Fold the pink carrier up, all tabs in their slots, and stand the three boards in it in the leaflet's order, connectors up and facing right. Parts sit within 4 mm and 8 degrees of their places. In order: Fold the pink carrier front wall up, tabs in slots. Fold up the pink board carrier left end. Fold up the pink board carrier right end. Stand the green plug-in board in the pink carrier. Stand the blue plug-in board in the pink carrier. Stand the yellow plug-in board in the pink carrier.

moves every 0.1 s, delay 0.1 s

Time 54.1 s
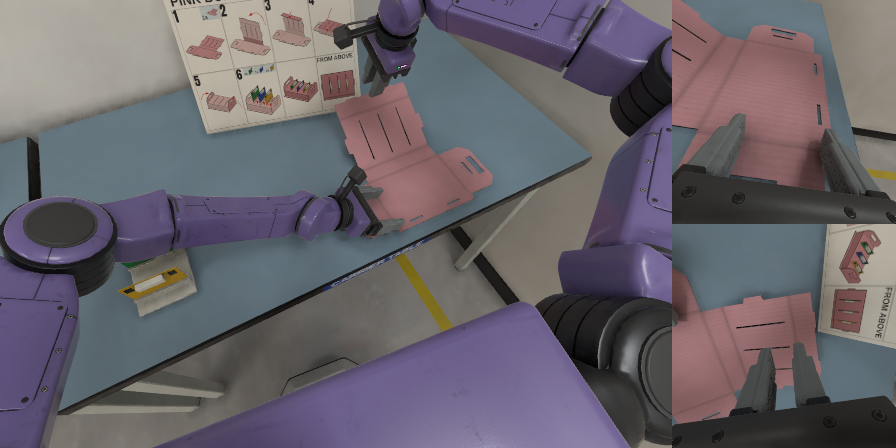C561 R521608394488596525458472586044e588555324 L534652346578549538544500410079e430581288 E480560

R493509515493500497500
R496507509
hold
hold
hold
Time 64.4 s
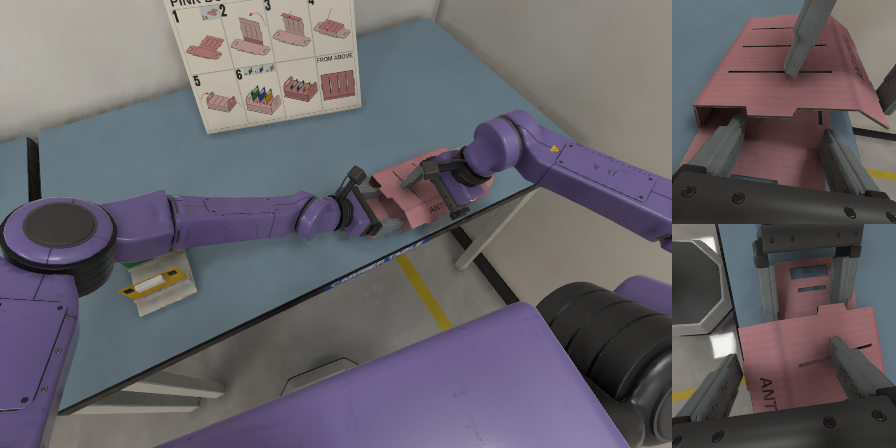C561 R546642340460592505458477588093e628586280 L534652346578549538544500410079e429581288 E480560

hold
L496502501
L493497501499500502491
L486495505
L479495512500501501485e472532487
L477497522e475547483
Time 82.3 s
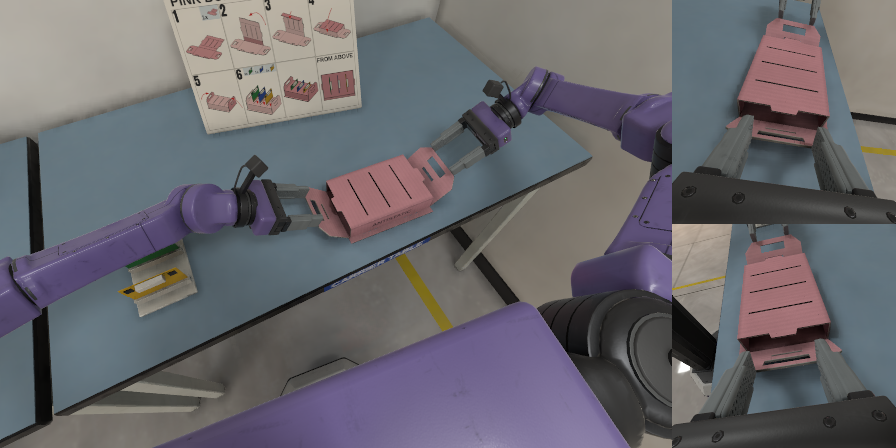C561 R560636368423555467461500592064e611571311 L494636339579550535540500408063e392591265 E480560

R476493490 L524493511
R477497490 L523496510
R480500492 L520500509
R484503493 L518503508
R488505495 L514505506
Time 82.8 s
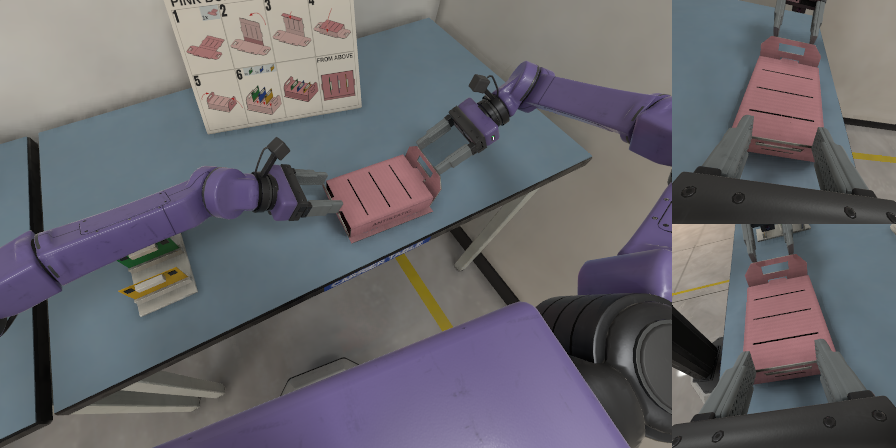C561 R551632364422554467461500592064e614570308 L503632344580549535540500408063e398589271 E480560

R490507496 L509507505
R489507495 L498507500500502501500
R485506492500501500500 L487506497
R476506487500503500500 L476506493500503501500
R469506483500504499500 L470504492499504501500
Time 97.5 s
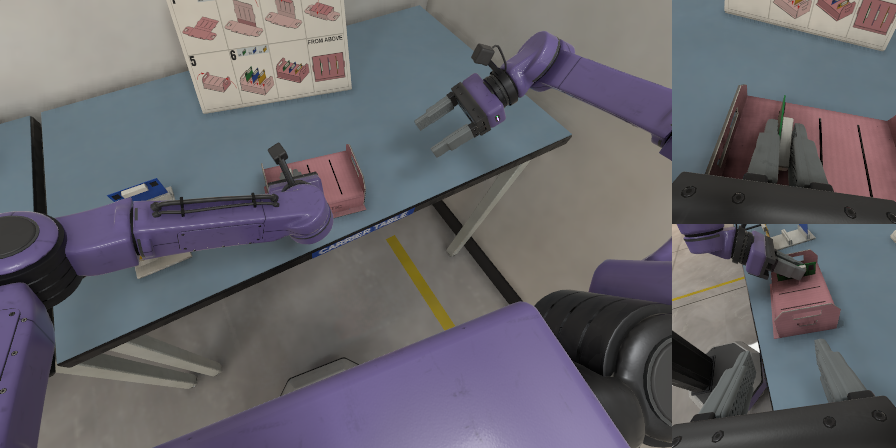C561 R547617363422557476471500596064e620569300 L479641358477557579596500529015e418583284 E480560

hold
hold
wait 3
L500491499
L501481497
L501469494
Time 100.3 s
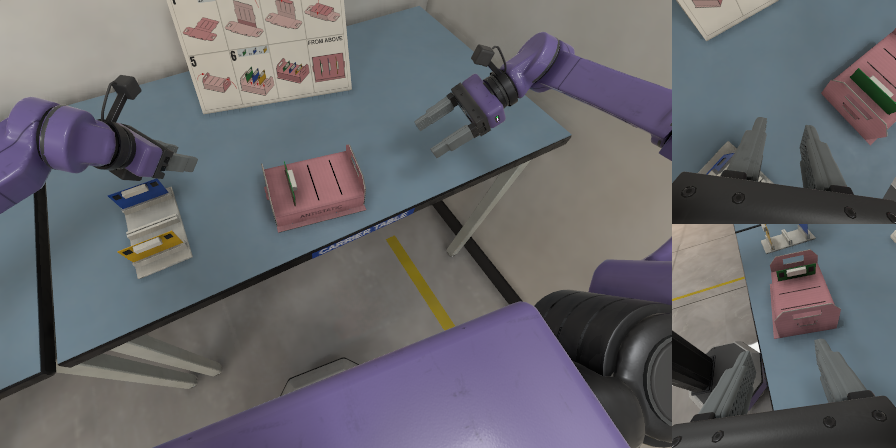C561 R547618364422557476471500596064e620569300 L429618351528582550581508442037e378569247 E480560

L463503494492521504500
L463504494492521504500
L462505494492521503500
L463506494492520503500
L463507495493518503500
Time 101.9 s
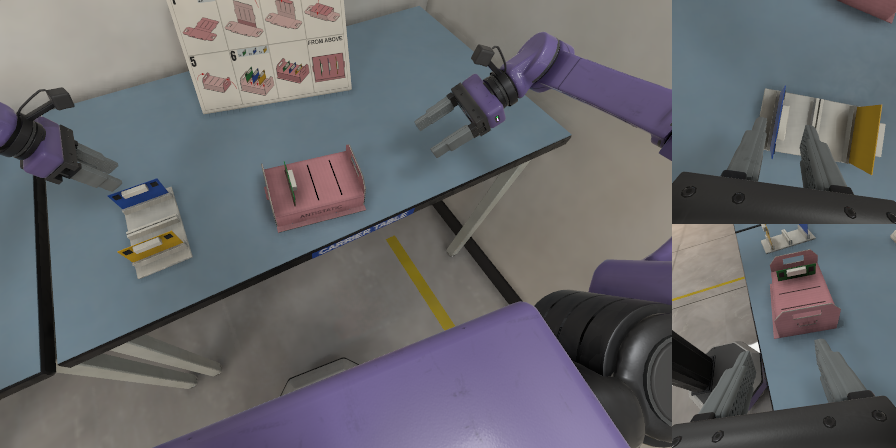C561 R547618364422557476471500596064e620569300 L397626347538591519546500411037e381569253 E480560

L505512501502500501500
L507519502503501502500
L507524502503501502500
L505525502503501501500
L503523502
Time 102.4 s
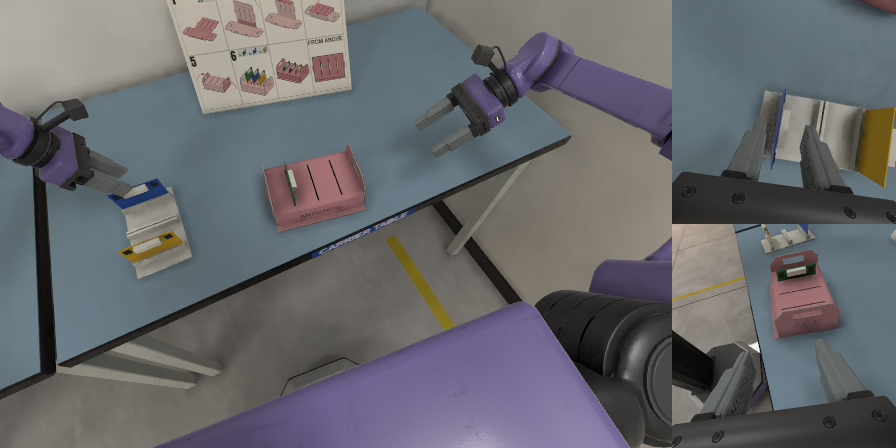C561 R547618364422557476471500596064e620569300 L399633348536591522545504411037e380573252 E480560

L502519502
L502515501e501510501
L501509501
hold
hold
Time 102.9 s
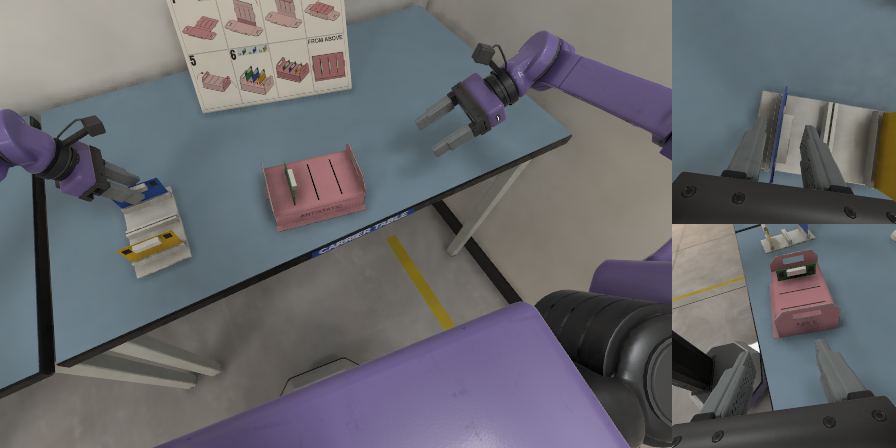C561 R547617363422557476471500596064e620569299 L400639348536590523544505411037e381575253 E480560

L500500499500500500462
hold
hold
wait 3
L500499500
L500494499
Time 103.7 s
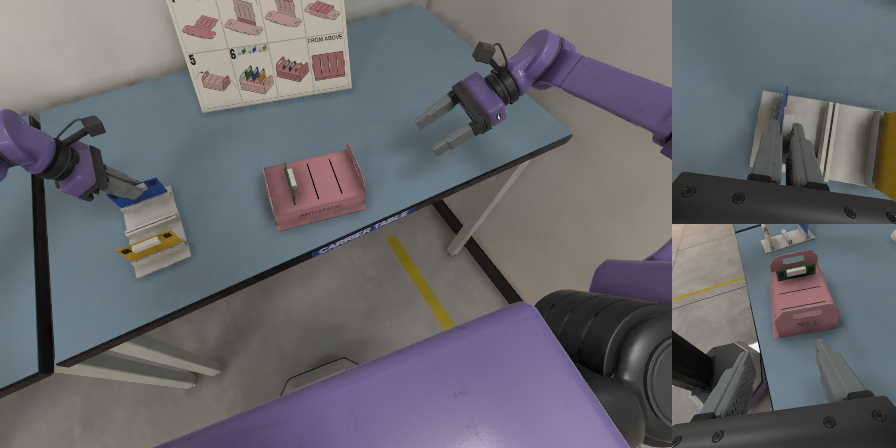C561 R547617363422557476471500596064e620569299 L400639348536590523544505411011e381575253 E480560

L500487499
L500478499
L501471499
L505467499
L510465500
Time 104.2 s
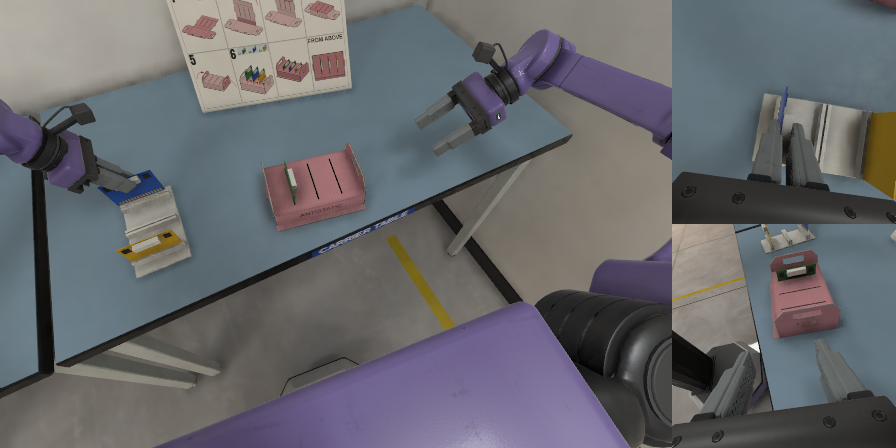C561 R547617364422557476471500596064e620569300 L400629348536590523545505411011e380571252 E480560

L520467501
L529469502499499500500
L536473502499492500500
L540477503498484500500
L542482503498479500500
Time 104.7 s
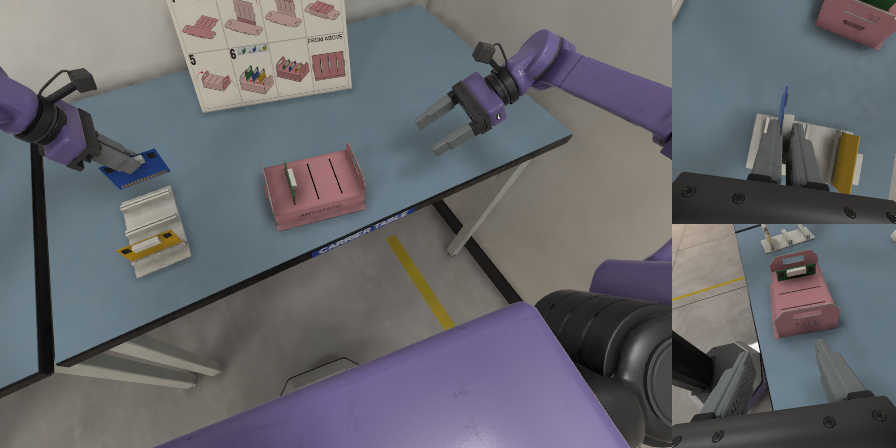C561 R547617363422557476471500596064e620569299 L413616349534591525552504415011e381565252 E480560

L543485504498478500500
L543487504499477499500
L543489504499477499500
L544491503498477499500e511493516
L544492503498477500500e514491519
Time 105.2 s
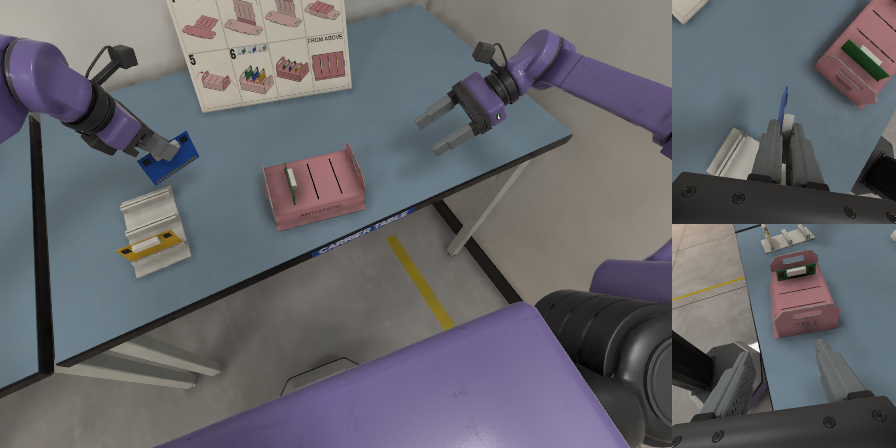C561 R547617363422557476471500596064e620569300 L433610350524592533579502438011e384561256 E480560

L545494503498477500500e517490521
L544495503498477500500e521491524
L545496503498477500500
L544497503498477500500
L545498503498477500500
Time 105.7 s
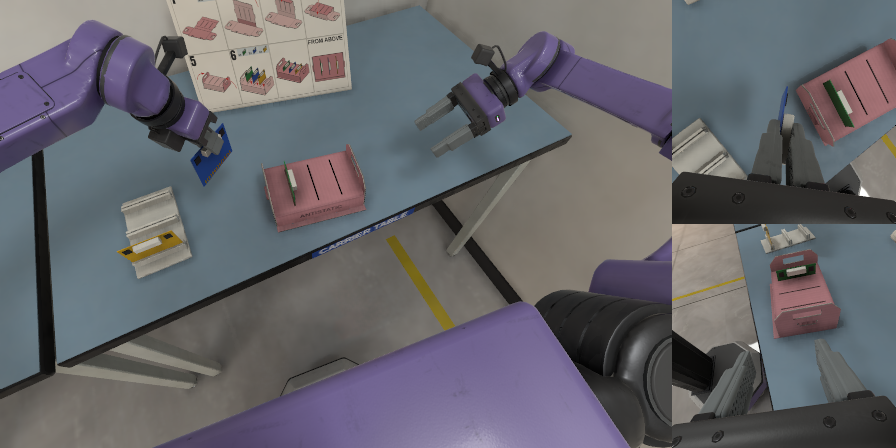C561 R547617363422557476471500596064e620569300 L453609352511593536595500470011e394557267 E480560

L544500502498477500500
L545501502498476500500
L544503502499476500500
L544504502499477500500
L543507501499478500500
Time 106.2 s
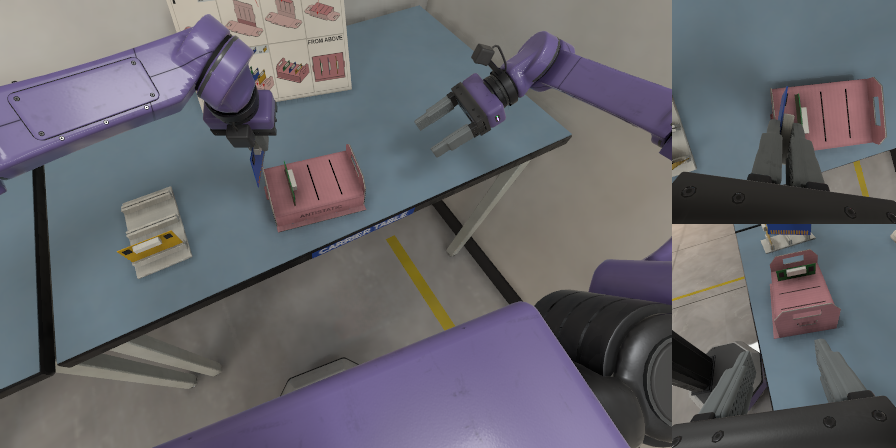C561 R547617363422557476471500596064e620569300 L473610353498594534600500507011e411553279 E480560

L539509501499481500500
L534511501499485500500
L525513501499491499500
L516514501
L508510500
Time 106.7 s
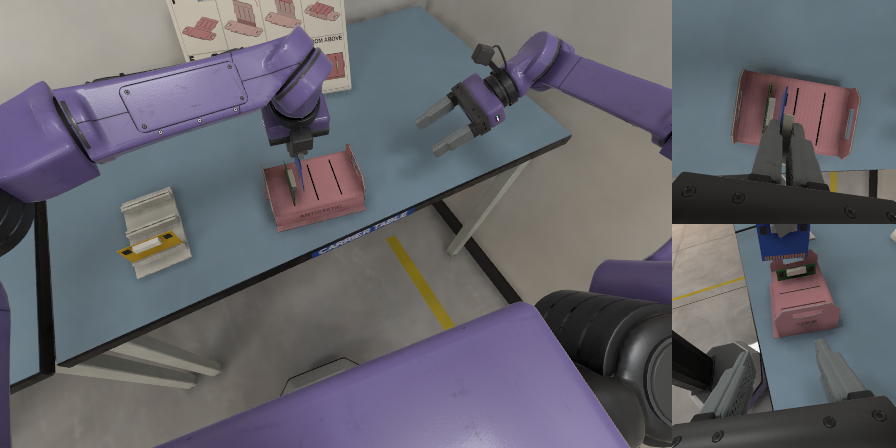C561 R547617363422557476471500596064e619569300 L487615354491595531596500528011e426555285 E480560

hold
L501501499500500500500
hold
hold
L503499507
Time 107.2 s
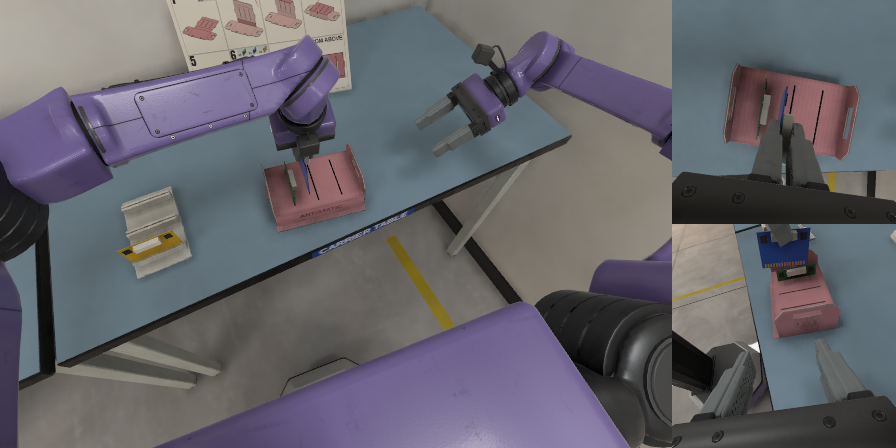C561 R547617363422557476471500596064e619569300 L488616354491595531596500528011e427556286 E480560

L506499513
L508507517
L509516516501500500500
L506523512
L503524506
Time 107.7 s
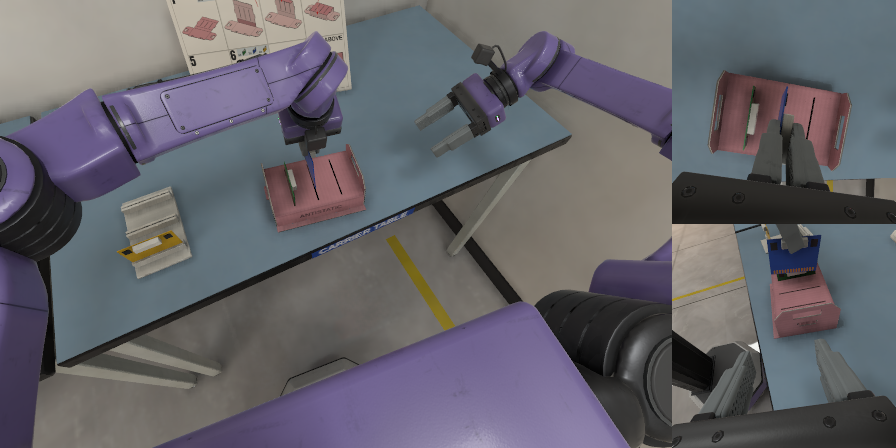C561 R547617363422557476471500596064e619569300 L491621360491595531596500528011e433560288 E480560

L500522502
L499517500
L500511500
hold
L500501500
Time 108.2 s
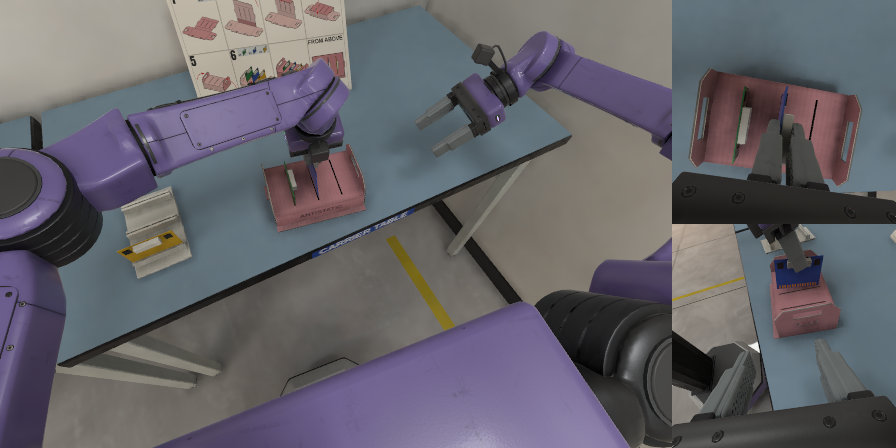C561 R547617363422557476471500596064e620569300 L492628360491594532596500528011e434564288 E480560

hold
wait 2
L500503500500500499500
L500506500
L499508501
L499507502501500500500
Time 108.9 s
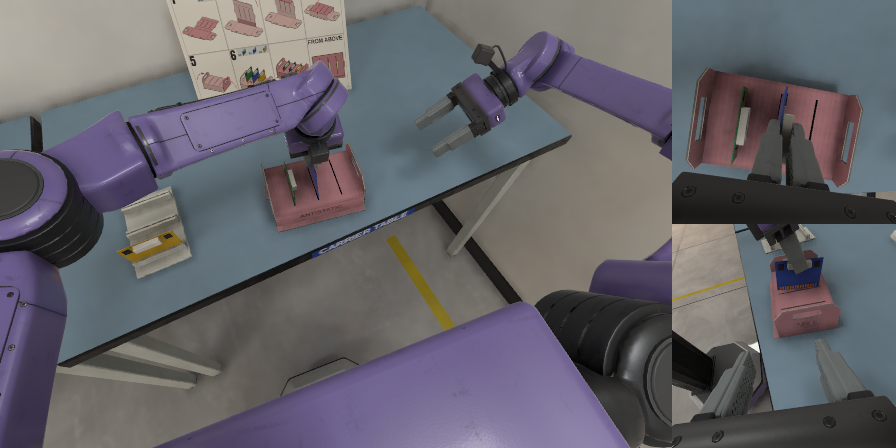C561 R547617363422557476471500596064e620569300 L492629360492595532596499528011e433565288 E480560

L499507501504500501500
L500506498507500502500
L500504497
hold
hold
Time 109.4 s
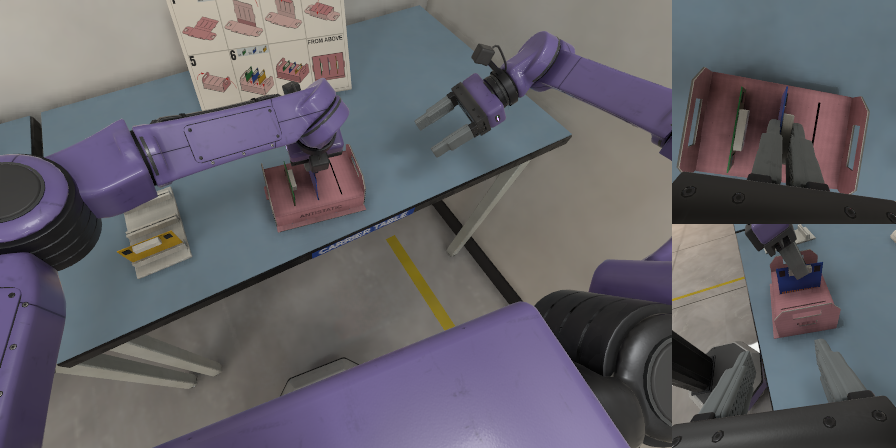C561 R547617363422557476471500596064e620569300 L491632360490592537596499528011e432565288 E480560

hold
L501506499502500500500
L501511498504500501500
L500517498
L500518499
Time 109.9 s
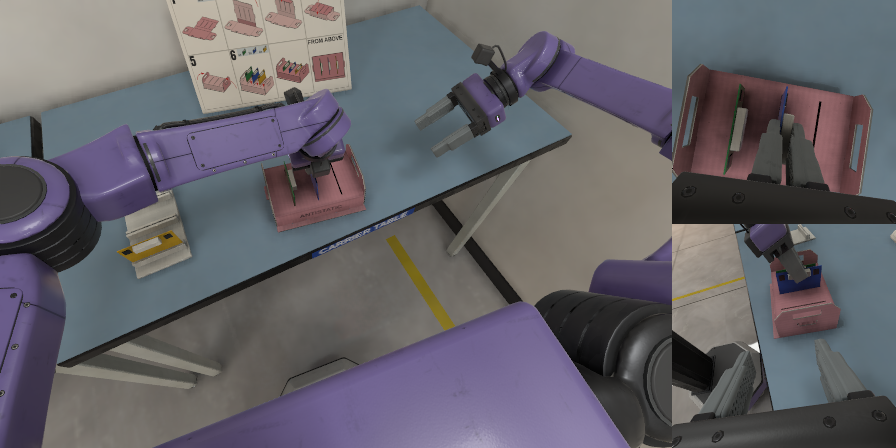C561 R547617363422557476471500596064e620569300 L492636360489591541596499528011e432567288 E480560

L500516500
L500511500
L500505500
L500502500500500500521
hold
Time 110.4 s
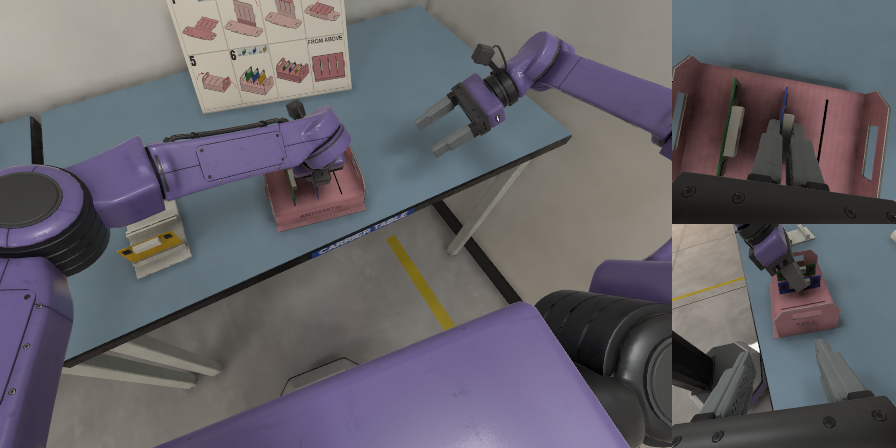C561 R547617363422557476471500596064e620569300 L492640360489591541596499528013e432570289 E480560

hold
hold
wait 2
L500490498
L500480498
L501467497
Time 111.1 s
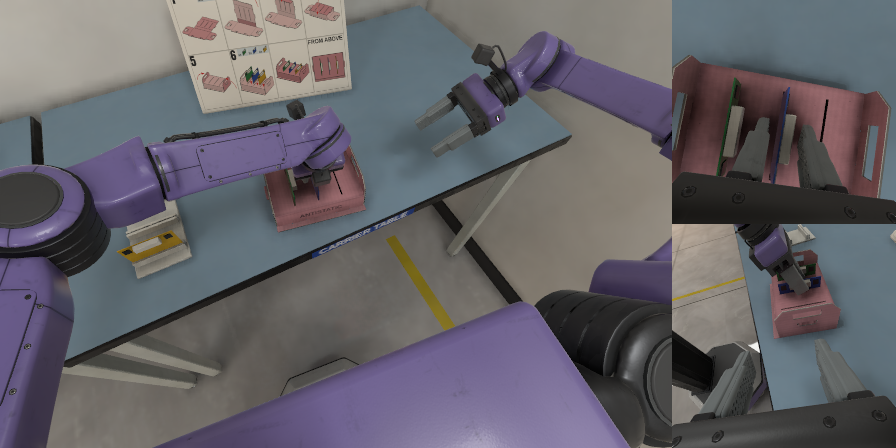C561 R547617363422557476471500596064e620569300 L492639360489591541596499528032e432568288 E480560

L500461496
L497465495
L491475494
L485484492
L480488491500501500500
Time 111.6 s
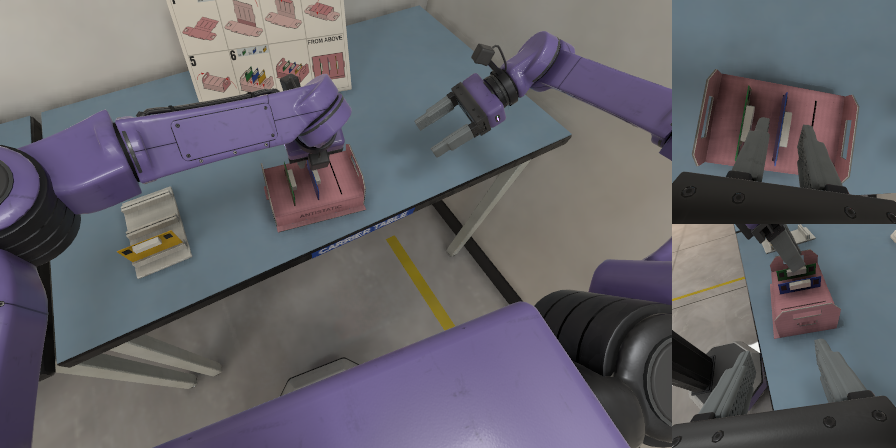C561 R547617364421557476471500596064e619569300 L490625358489591541596499528032e428560287 E480560

L477492490502506499500
L477493489505512498500
L478494489507517497500
L478495489508520497503
L478496489508521497500
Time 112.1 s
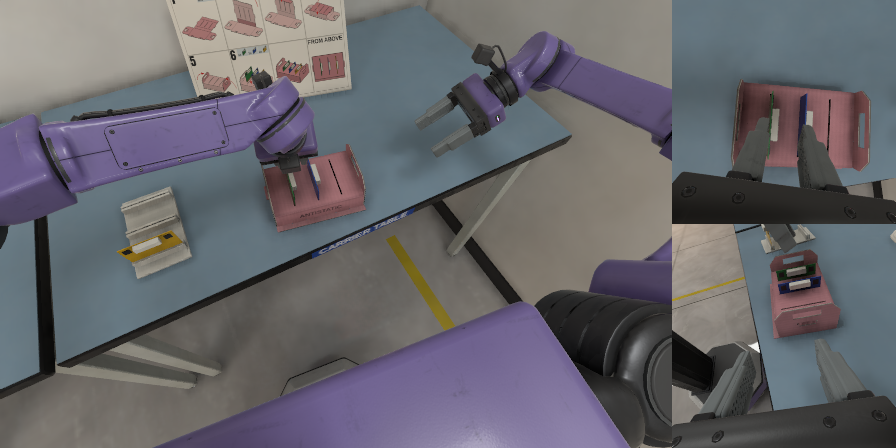C561 R547617363421557476471500596064e620569300 L480621353499588548599495513034e410559280 E480560

L479497489508521497500
L479497489508521496500
L479497489508521496500
L479497489508521496500
L479498488508521497500
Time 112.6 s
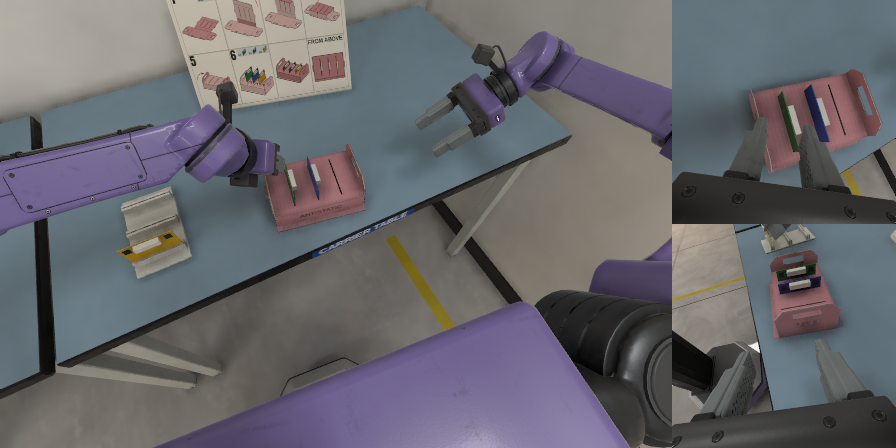C561 R547617363421557476471500596064e620569300 L471619348520581556597490478035e391564266 E480560

L479499488508521497500
L479499487508521497500
L479499487508521496500
L478499487508522496500
L478499487508522496500
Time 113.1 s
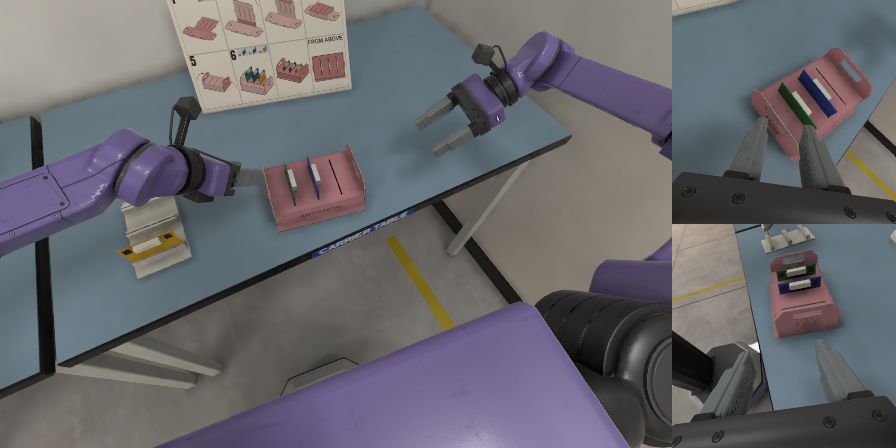C561 R547617363421557476471500596064e620569300 L461619342543572555584491447035e379569250 E480560

L478499487508522497503
L479499486508521497500
L479499486508521496500
L478500486509522496500
L478500486508521496500
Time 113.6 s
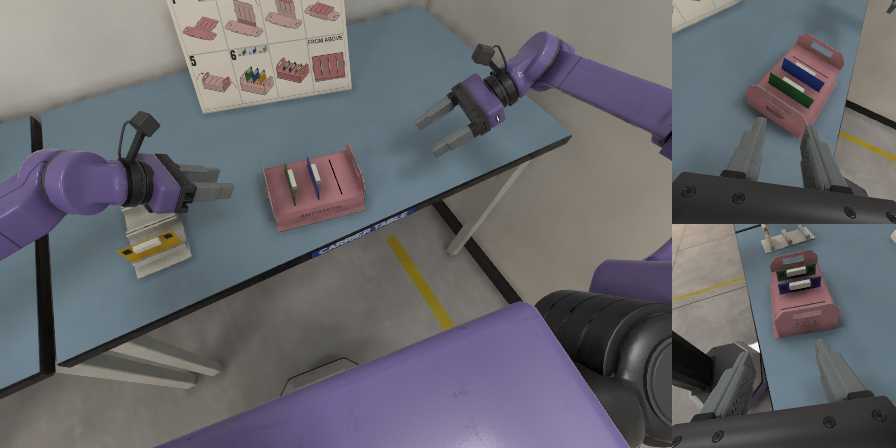C561 R547617364421557476471500596064e620569300 L451618336563563546561495421038e374576238 E480560

L477501486506516498500
L477502487504510499500
L477502487
L476503487
L476503487
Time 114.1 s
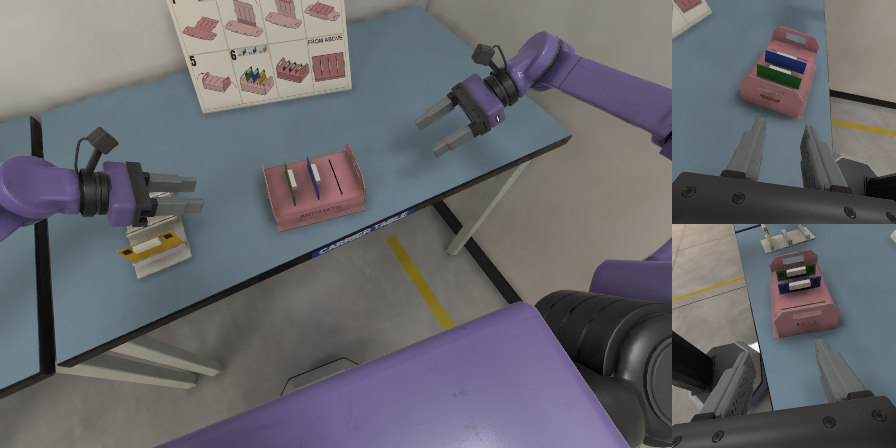C561 R547617363421557476471500596064e620569300 L441619330573557537546500411038e372578230 E480560

L475503488
L475503488
L475504488
L476504488
L476505488
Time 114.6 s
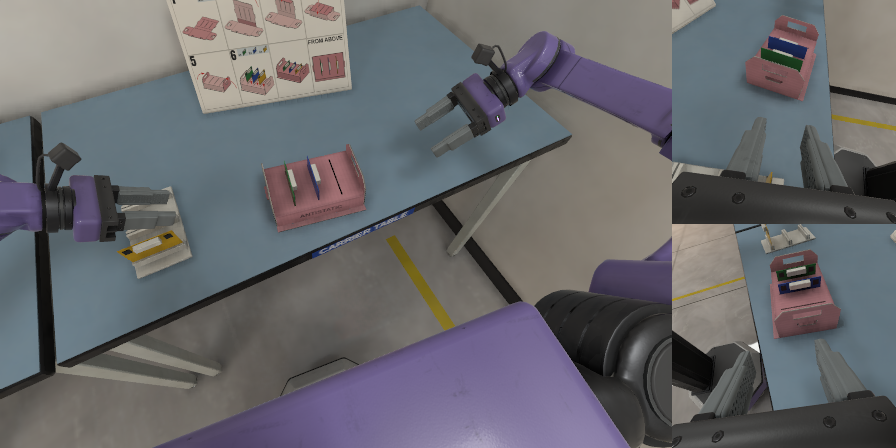C561 R547617363422557476471500596064e620569300 L429620324573557537546500411038e371578222 E480560

L476506488
L476506488
L476507488
L477508488
L479509490
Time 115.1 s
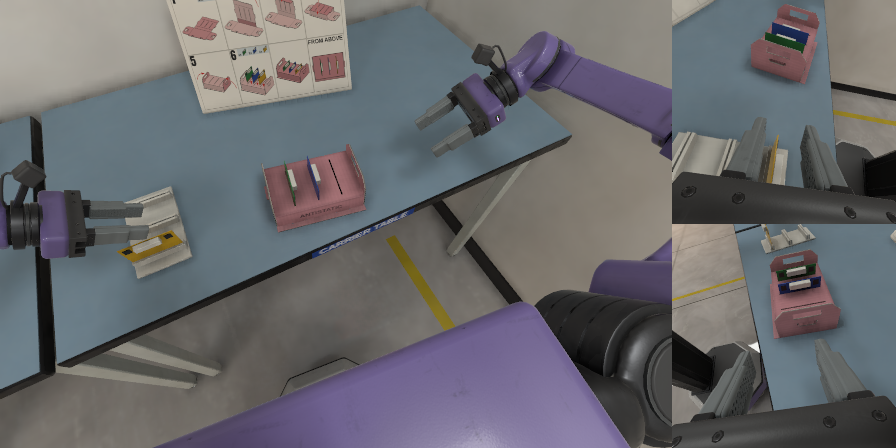C561 R547617363422557476471500596064e620569300 L418623319573558537546500411038e371577215 E480560

L482509492
L487510494
L492510496
L496507497
hold
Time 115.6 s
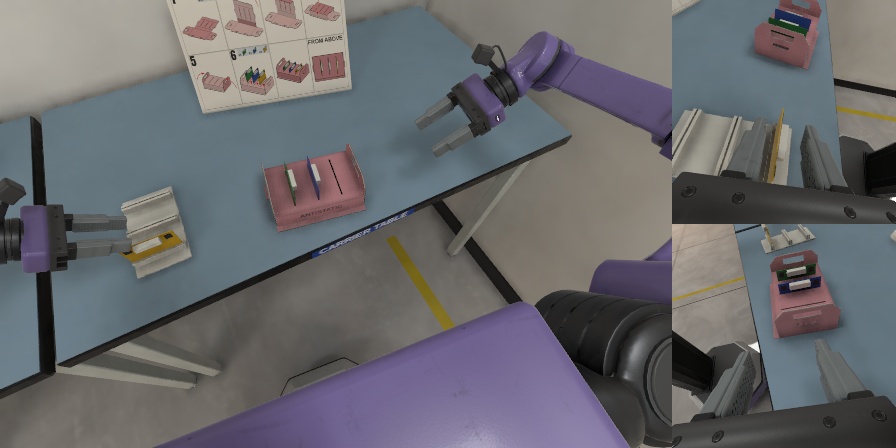C561 R547617363422557476471500596064e620569300 L412627316573558537545500411038e371577213 E480560

hold
hold
L504504501501500500500
L508509502502501501500
L511516503503501501500
L512520504503501501500
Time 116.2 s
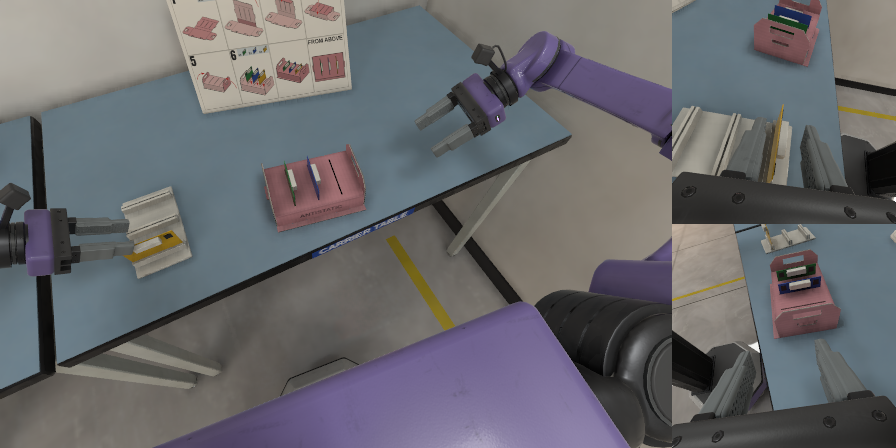C561 R547617364422557476471500596064e620569300 L413630316573557538545502411038e371578214 E480560

L510522503503500501500
L507521503
L505517502
L503514502
L502508501
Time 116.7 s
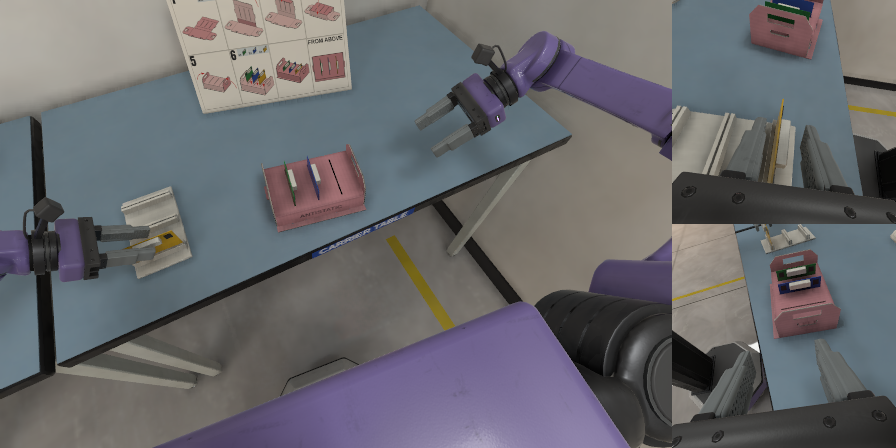C561 R547617364422557476471500596064e620569300 L417639318572557539545505411038e372581217 E480560

hold
hold
L500500499500500500462
hold
hold
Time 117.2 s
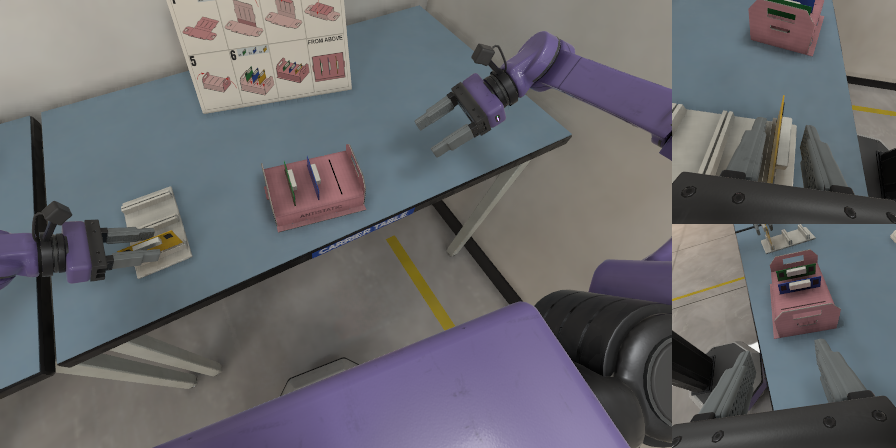C561 R547617364422557476471500596064e620569300 L417640318572557539545505411016e372581217 E480560

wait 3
L500499500
L500494500
L500488499
L500477499
L501471499
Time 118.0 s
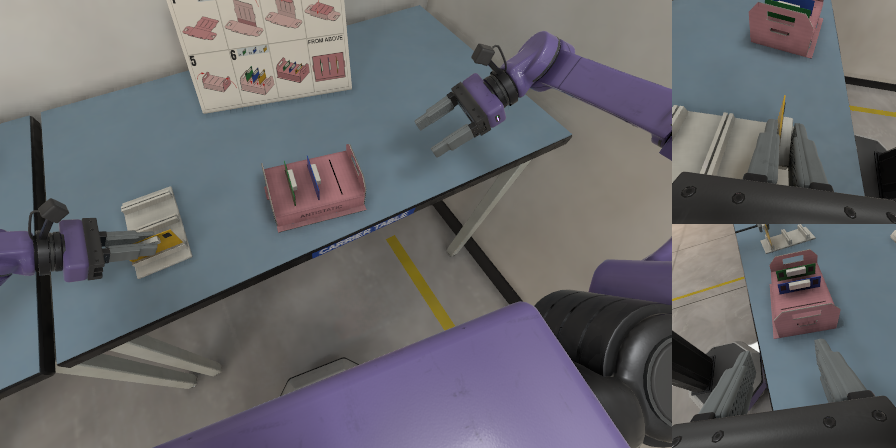C561 R547617363422557476471500596064e620569300 L417636317572557539545505411015e372580216 E480560

L505467500
L509466502
L517467506
L525469509499499500500
L531474512499492500500
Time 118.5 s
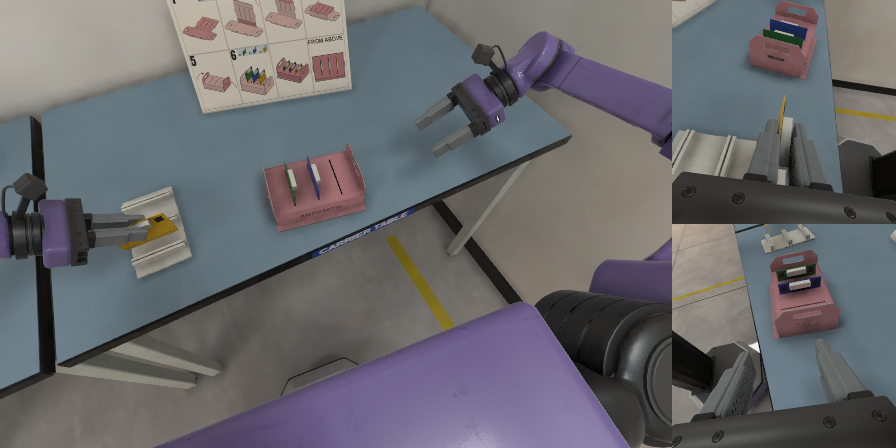C561 R547617364422557476471500596064e620569300 L423622319572557539545505411015e371576216 E480560

L534478515499484500500e500498502
L536482516499479500500e500498504
L537483516498477500500e500497510
L538486516498477500500e500494517
L539489517498477500500e501495525
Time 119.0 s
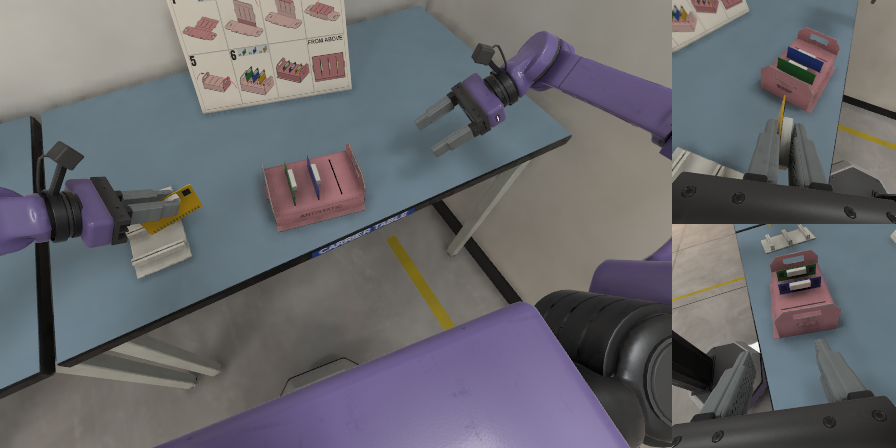C561 R547617364422557476471500596064e620569300 L439614326557560556569502428015e371575220 E480560

L539490517499477499500
L539492517499477499500
L538493516499476500500
L538494516499476500500
L538495517499476500500
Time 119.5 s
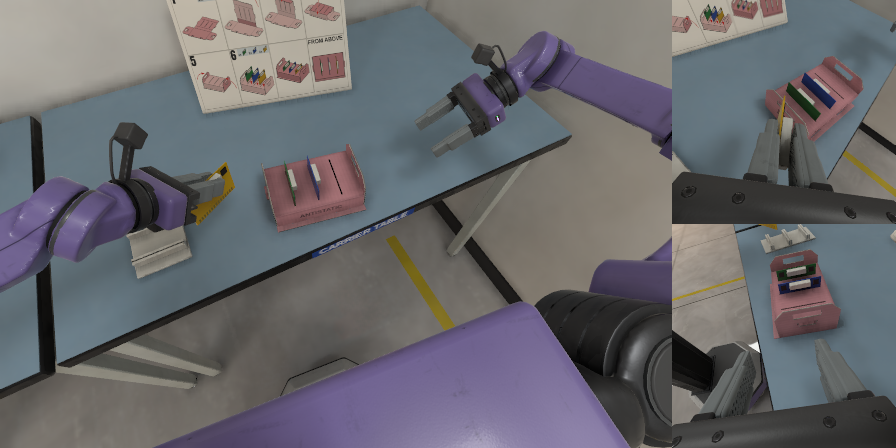C561 R547617364422557476471500596064e620569300 L456610334534561571590500456015e375573239 E480560

L539496517499476500500
L539498516499476500500
L538499515498476500500
L538501514498476500500
L538503514498476500500
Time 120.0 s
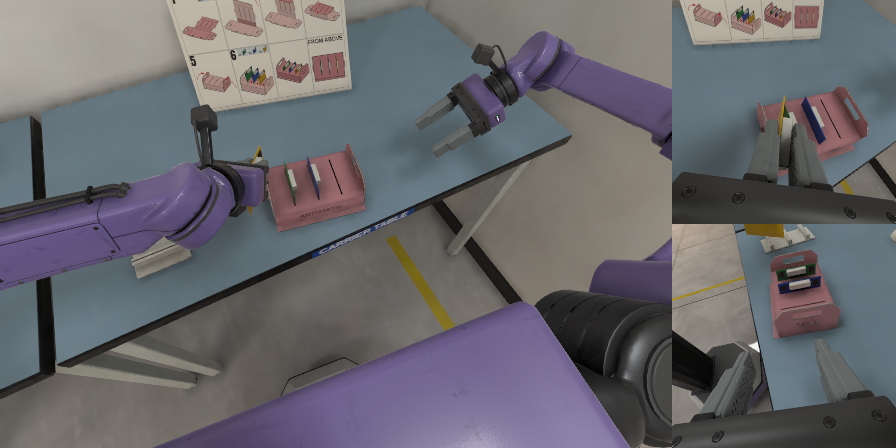C561 R547617363422557476471500596064e620569300 L473609341507563577600499491015e392569267 E480560

L538505513498476501500e564488549
L538507512498477501500
L534510510498480500500
L529511508499484500500
L521513506500491500500
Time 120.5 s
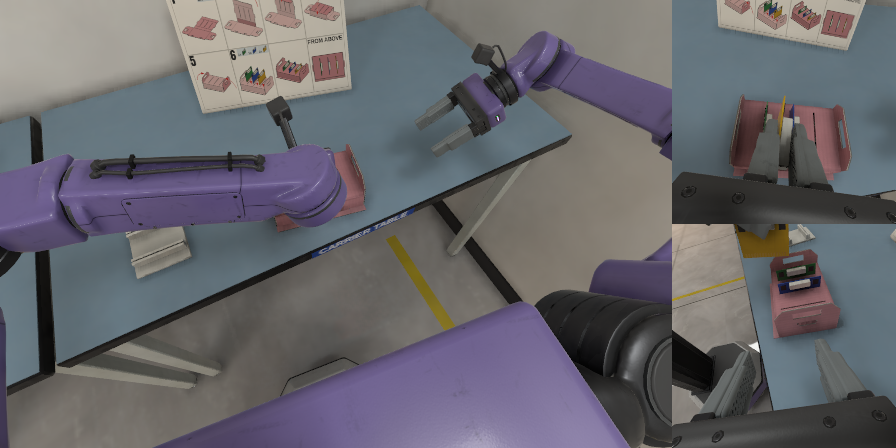C561 R547617363422557476471500596064e619569300 L489613346481566573597500525015e419565285 E480560

L514514504500496500500
L507510502
hold
L500501500
hold
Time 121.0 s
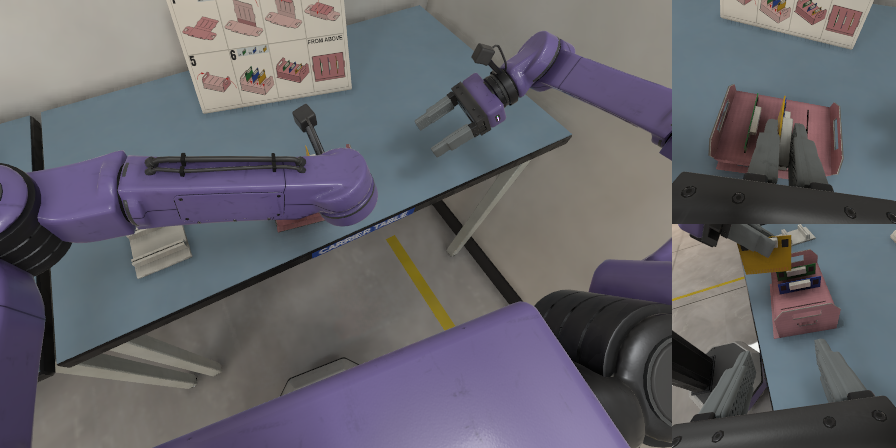C561 R547617363422557476471500596064e620569300 L493617347479566572596500528015e425567287 E480560

hold
L503500506
L507499513500501501500
L511499521500502502500
L514499526
L515501528500502502500
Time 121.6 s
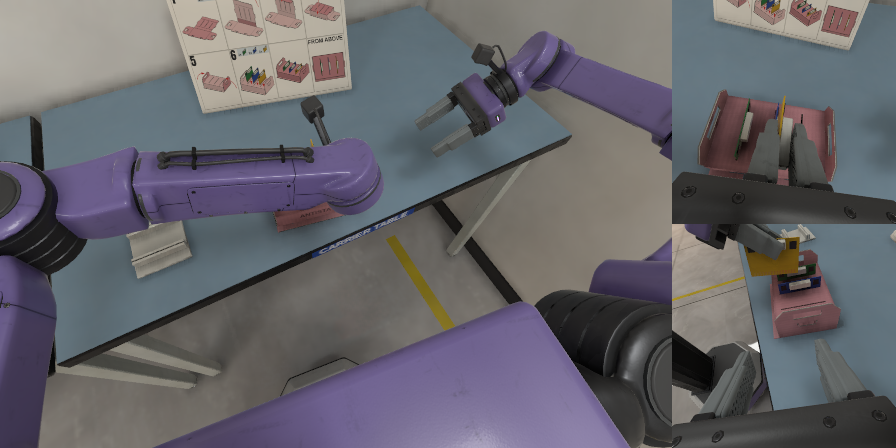C561 R547617363422557476471500596064e620569300 L497617354479566572596502527015e430568288 E480560

L515503529500503501500
L514510526500503501500
L512516522
L508521515
L505523508
